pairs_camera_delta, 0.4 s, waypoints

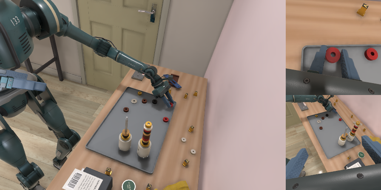R -296 -36 495, 59 12 80, 76 26 -60, 110. L 156 48 1061, 54 83 17, -56 50 -66, 29. Base. Camera 758, 10 -75 -66

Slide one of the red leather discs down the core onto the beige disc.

R: position x=+0 y=+0 z=+0 | L: position x=-31 y=-33 z=-80 rotation rx=-0.9 ry=+3.8 rz=+3.5 grip=-6
